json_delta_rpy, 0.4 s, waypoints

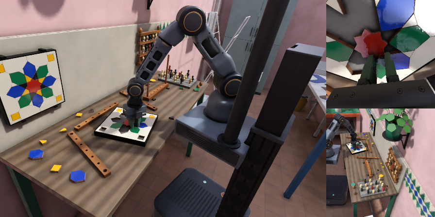R 348 288 37, 1 1 -100, -30 -95 -1, 19. Base. Camera -200 799 561, 52 -69 -50, -76 -64 10

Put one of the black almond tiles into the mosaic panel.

{"arm": {"position": {"x": -0.1, "y": 0.1, "z": -0.5}, "grip": 0.36}}
